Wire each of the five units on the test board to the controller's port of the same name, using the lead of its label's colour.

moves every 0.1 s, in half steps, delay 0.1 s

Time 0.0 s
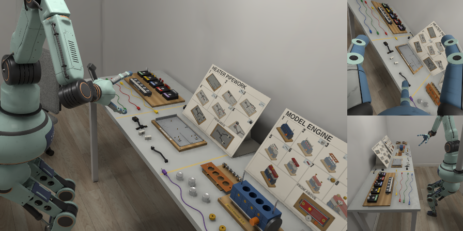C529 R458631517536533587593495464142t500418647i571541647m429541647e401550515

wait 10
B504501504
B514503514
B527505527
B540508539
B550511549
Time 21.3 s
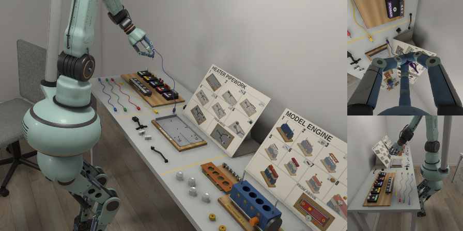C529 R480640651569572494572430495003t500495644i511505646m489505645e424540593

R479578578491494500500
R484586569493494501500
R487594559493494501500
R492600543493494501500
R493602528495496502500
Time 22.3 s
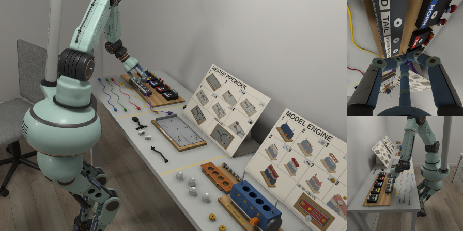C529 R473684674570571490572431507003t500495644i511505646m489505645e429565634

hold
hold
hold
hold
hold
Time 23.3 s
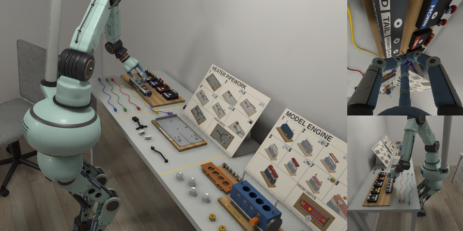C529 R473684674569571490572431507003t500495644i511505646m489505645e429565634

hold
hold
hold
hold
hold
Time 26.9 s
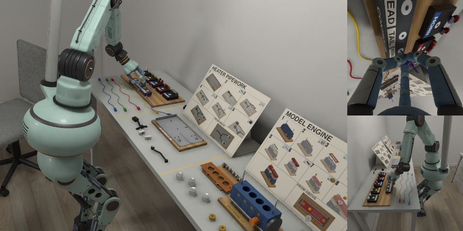C529 R472689676567573493574433505003t500495644i511505646m489505645e430567637

hold
hold
hold
R500506500i474495484m525494484
R500508500i473495483
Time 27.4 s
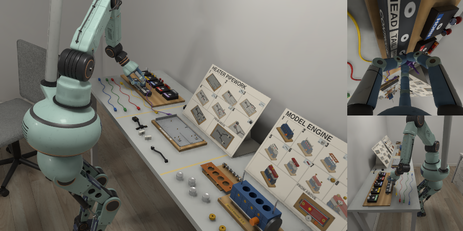C529 R472690676568573493574433505003t500495644i511505646m489506645e430568638

R502508501m526494483
R502508501i481493488m520495488
R500504500i493499497m507498497
R500500500t500499500i501501500m499500500
Rt500496500i502502500m497501500
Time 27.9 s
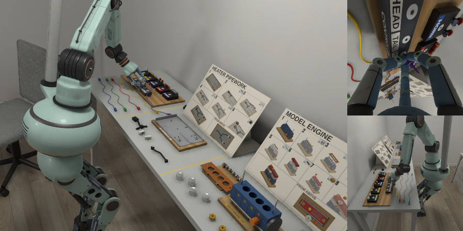C529 R472691676568573493574433505005t500495644i513505646m488506646e430569638

R502500501t500492501i504503500m496502500
Rt500488502i505504500m494504500
Ri504503500m495504501
Rt500494501i501501500m499501501
R500498500499500502500
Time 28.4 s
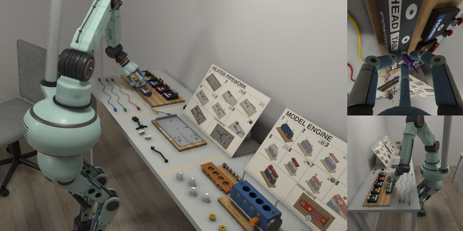C529 R472691676567573493574433505021t500484645i518509646m482510646e430569638

R502490501500500509500t500496502
R504482500501500519500t500496502m501500500
R508476498503500536500t500498501
R509474496505502551500
R511478497506502559500t500501500
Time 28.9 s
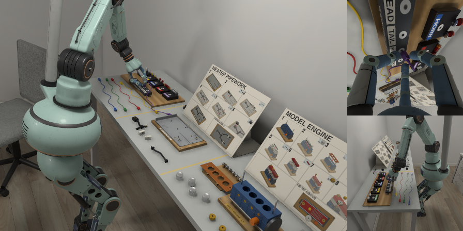C529 R473687676547588494589454503023t500480647i517509646m484510647e435561628

R512482500507500561500t500506500i496499501m504497500
R509490500507500561500
R508494502506500554500t500506500i496498500m505497500
R502498504505500532500t500506500i495497500m505498500
R499500502502500513500t500506500i495497500m505498500
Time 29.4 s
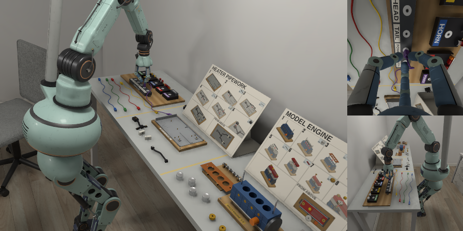C529 R474684676501600500600499502010t500488647i512507647m489507647e445560621

Rt500506500i495497500m505497500
Rt500506500i495497500m505497500
Rt500506499i495497499m503498499
R500502500t500507499i494497499m501500499
R500508500t500505497i494497497m506497497
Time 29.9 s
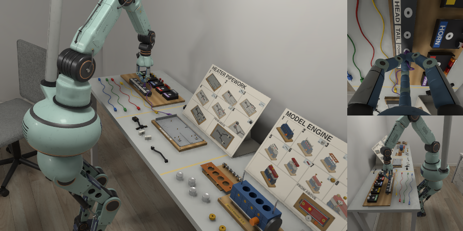C529 R474684676500600500600500502001t500495648i508505648m491505648e446560621

R500514500t500508495i490494494m511494494
R500518500t500507496i490494494m511494495
R500520500t500508496i489494494m512494494
R500522500i488494494m513494494
R500524500t500508496i487494493m514494493
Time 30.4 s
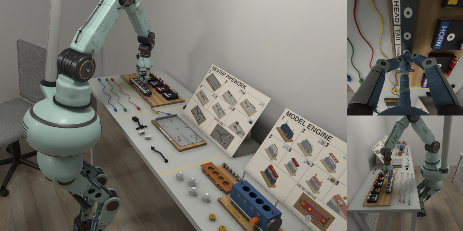C529 R474687676500600500600500502000t500497646i507503647m492502647e446562622

R500524500t500510495i486493492m515494492
R500528500t500511494i485493491m516493491
Rt500512493i484492490m517492490
Rt500513493i483492490m518492490
Rt500514492i482491489m519492489
Rt500515491i481491488m520491488
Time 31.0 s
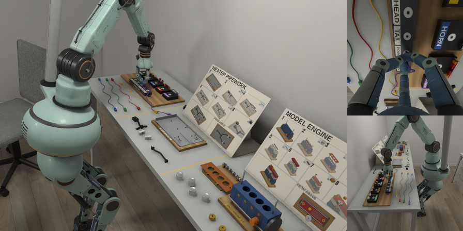C529 R474687676501600500600499502000t500496647i507501646m492501646e446562622

R500524500t500516490i480490487m521491487
R500514500t500516490i479491487m522491487
R500504500
R500502500t500510493i485494491m516494491
Rt500498498i497500497m504501497
Rt500490500i505505500m496506500
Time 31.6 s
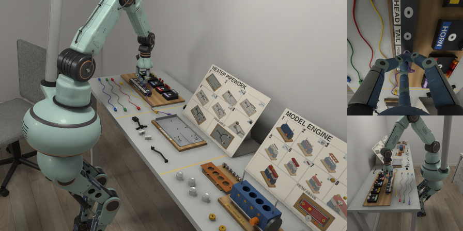C529 R474687676500600500600500502000t500494647i508502646m492501646e446561622

Rt500491500i506506500m494507500
Ri505506501m495506501
Rm496504501
hold
R500498500t500494500i505503500m495503500
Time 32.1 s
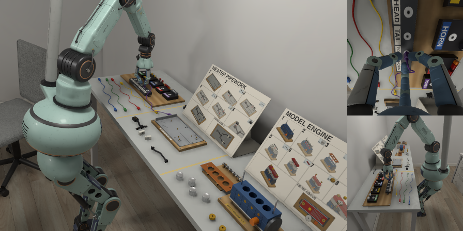C529 R474687676500600500600500502016t500485647i514508647m486508647e446562622

R500486500
R500472500
R500454500
R500444500
R500462500
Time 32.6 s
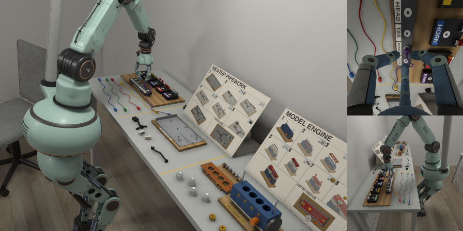C529 R474678676500600500600500502026t500479647i518511647m482511646e444557618

hold
hold
hold
R506482485494486499500
R512466470488472498500
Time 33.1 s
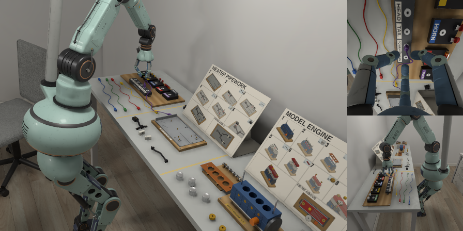C529 R474676676500600499600500504026t500479647i518511647m482511647e443557617

R511472472481462496500
R509486480477454496500
R507494483478452499500
R508496482477452501500
R508498482478452502500
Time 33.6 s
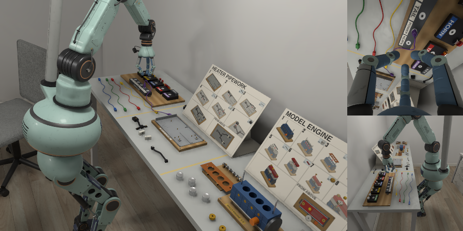C529 R478670668507598480588503547027t500479647i518511647m481511647e442556618

R508500482478452502500
R507502479477452503500
R508504477479452504500
R510504478481454505500
R508504477480452507500
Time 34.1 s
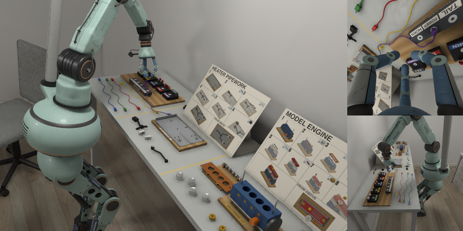C529 R480670662517593467558518579027t500479647i518511647m481511647e442558620

R509504475480452507500
R509506475480452507500
R510506474480452507500
R510508471480452507500
R510508471480452507500
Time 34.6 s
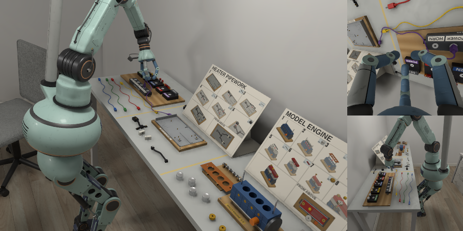C529 R483672654528587460515537592027t500479647i518511647m481511647e441558621

R512508470480452507500
R513508468482452508500
R513510466482452508500
R514512462480452507500
R515512460479452504500
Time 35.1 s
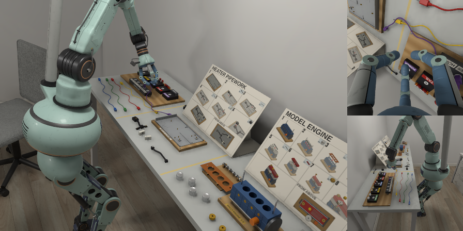C529 R487675645541582460471553579027t500479647i518511647m481511647e441556618

R515512458482452504500
R517514454482452504500
R521516447480452503500
R526520441479452500500
R533526429482456499500
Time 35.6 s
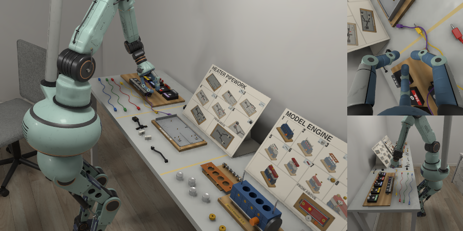C529 R492678633554577467441563550027t500479647i518511647m481511647e441554615

R539532423485464498500
R538534432492480498500
R535532446497492498500
R521520471
R507506492500500500500
